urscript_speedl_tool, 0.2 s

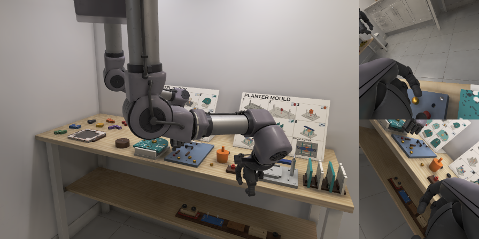R 211 426 692, -2 100 1, -6 -2 100, 20, tips 15 22 108, 23 71 110, 5 43 74, -11 40 66, -27 38 59. L -18 463 1082, -12 99 0, -30 -3 95, 14, tips 16 -26 108, 23 -65 109, 5 -44 74, -11 -40 66, -27 -38 59. Base. Camera 511, 1 28 96, 100 -2 0

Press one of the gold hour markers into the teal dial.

speedl(in_tool([0.000, 0.000, 0.000, 0.00, 0.00, 0.00]), a=5) # right
rq_move(201) # right
set_thumb([0.000, 0.000, 0.000]) # right
set_index([0.000, 0.000, 0.000]) # right
set_middle([0.000, 0.000, 0.000]) # right
set_ring([0.000, 0.000, 0.000]) # right
set_little([0.000, 0.000, 0.000]) # right
speedl(in_tool([-0.040, -0.061, 0.028, -0.03, 0.07, 0.27]), a=5) # left
rq_move(220) # left
set_thumb([0.000, 0.000, 0.000]) # left
set_index([0.000, 0.005, -0.002]) # left
set_middle([0.000, 0.000, 0.006]) # left
set_ring([0.000, 0.000, 0.000]) # left
set_little([0.000, 0.000, 0.006]) # left
set_base([0.000, 0.000, 0.00])
